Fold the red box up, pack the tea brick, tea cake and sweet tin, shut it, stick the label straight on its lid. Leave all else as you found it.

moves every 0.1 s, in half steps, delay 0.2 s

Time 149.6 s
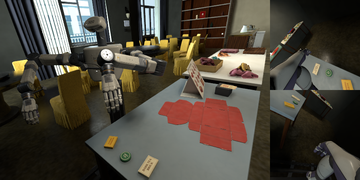C523 R329618440501600500547500412067t515506624i521588626m504588625r487588621l472590609e293536531 L469575391500600500474500596096t515536607i521370607m504370608r487369605l470376585e533550454

L602534500500482498500
L602534500500482500500e553504546
L602534500500482500500
L602534500500482500500
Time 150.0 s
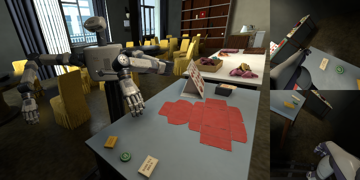C523 R329618440501600500547500412067t515506624i521588626m504588625r487588621l472590609e293536531 L491582391500600500461500592096t515536607i521370607m504370608r487369605l470376585e546554463

L602534500500482500500
L602534500500482500500
L600534500500482500500
L599534502500482498500
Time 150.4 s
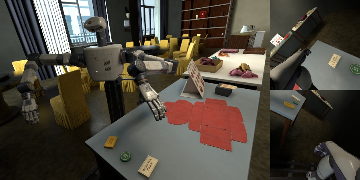C523 R329618440501600500547500412067t515506624i521588626m504588625r487588621l472590609e293536531 L512589391500600500449500586096t515536607i521370607m504370608r487369605l470376585e556556474

L601534502500482498500
L604534500498480500500
L602536500498480500500
L600536500500482500500
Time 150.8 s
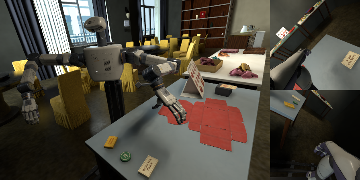C523 R329618440501600500547500412067t515506624i521588626m504588625r487588621l472590609e293536531 L534596391500600500438500579096t515536607i521370607m504370608r487369605l470376585e562557482

L600534500500482500500
L602534500498482500500
L599534502498482498500
L599534502500482498500e503498507
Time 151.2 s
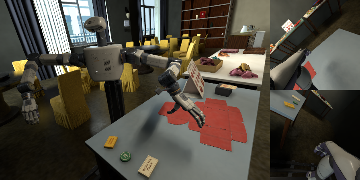C523 R329618440501600500547500412067t515506624i521588626m504588625r487588621l472590609e293536531 L556604391500600500428500569096t515536607i521370607m504370608r487369605l470376585e565558488

L602534500500482500500
L602534500498482500500
L598538499498482498500
L591542500500484498500
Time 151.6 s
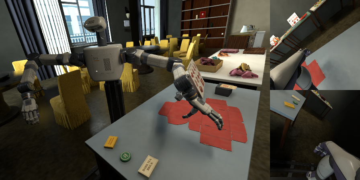C523 R329618440501600500547500412067t515506624i521588626m504588625r487588621l472590609e293536531 L578611391500600500419500559096t515536607i521370607m504370608r487369605l470376585e565558489

L573556499500486500500
L553568499498490500500
L529580499
L508578499
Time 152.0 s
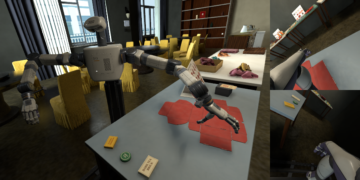C523 R329618440500600500547500412067t515506624i521588626m504588625r487588621l472590609e293536531 L597621392500600500413500549096t515536607i521370607m504370608r487369605l470376585e563562486

L498552500500500498500
hold
L500500500
hold
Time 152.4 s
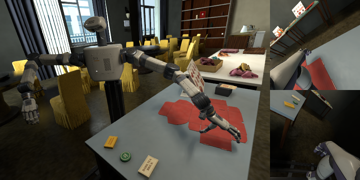C523 R329618440500600500547500412067t515506624i521588626m504588625r487588621l472590609e293536531 L601636392500600500412500547096t515536607i521370607m504370608r487369605l470376585e558568482

L500506500
L498526500
L498544502
L498550502
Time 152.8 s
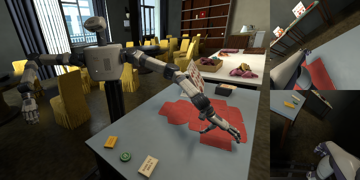C523 R329618440501600500547500412067t515506624i521588626m504588625r487588621l472590609e293536531 L601636392501600500412501547096t515536607i521370607m504370608r487369605l470376585e558568482

L500544502
L498532502e490508490
L496520501
L491510504
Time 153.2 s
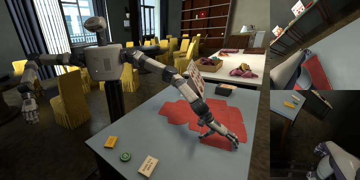C523 R329618440500600500547500412067t515506624i521588626m504588625r487588621l472590609e293536531 L600645392501600500412501547096t515536607i521370607m504370608r487369605l470376585e555572480

L486508508
L491506506
Lm500502501
L498506502t500499500m500503502
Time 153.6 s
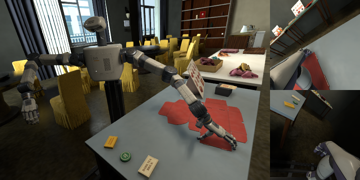C523 R329618440501600500547500412067t515506624i521588626m504588625r487588621l472590609e293536531 L599647393501600500412501547096t515537606i521370607m504368607r487369605l470376585e555572481

hold
L498506500t500495505i500508507m500510508r500507506l502507507
L500504498t500488510i500513510m500514511r500512510l502511511
L502504498i500514511r500512510l502510510
Li500501500r500502502l500501501
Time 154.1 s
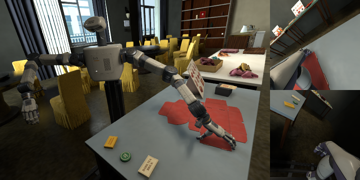C523 R329618440501600500547500412067t515506624i521588626m504588625r487588621l472590609e293536531 L598647393501600500412501547096t515536606i521371608m504368608r487371606l470378587e556572481

Lt501497502i500503500m500503499r500503501
Lt500497501i500504501r500504501
Lr500503501
Lt500494503i500507504m500503501r500501500l500501501
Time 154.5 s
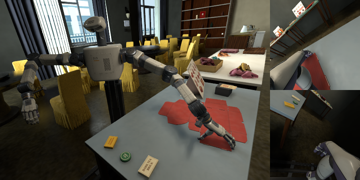C523 R329618440501600500547500412067t515506624i521588626m504588625r487588621l472590609e293536531 L599646393502600499412502547096t515533611i521376613m504373614r487377612l472386595e556572481

Lt500494504
L494512499
L477510490502504502500
L459510480502508502500
L446510474502510502500
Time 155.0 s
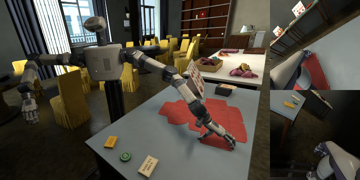C523 R329618440501600500547500412067t515506624i521588626m504588625r487588621l472590609e293536531 L599646393502600499412502547096t515532610i521376613m504375612r487377611l472387596e556572481

L442510473502512502500
L438510475502514502500
L433510478502516502500
L427510479502518500500
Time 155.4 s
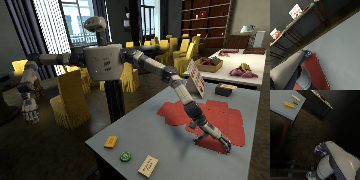C523 R329618440501600500547500412067t515506624i521588626m504588625r487588621l472590609e293536531 L589646388501600499415502553096t514532610i521376613m504375612r487377611l472387596e555572480

L424512482502518500500e496500497
L419512485502520502500
L416510491502522502500
L411510496502524502500
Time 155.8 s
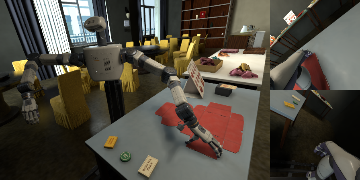C523 R329618440501600500547500412067t515506624i521588626m504588625r487588621l472590609e293536531 L575646384502600499422502562096t514532610i521377613m504375612r487377611l472387596e554573479

L408512502502526502500
L409512510502528502500
L408512516502530500500
L408512524502530500500e508498512
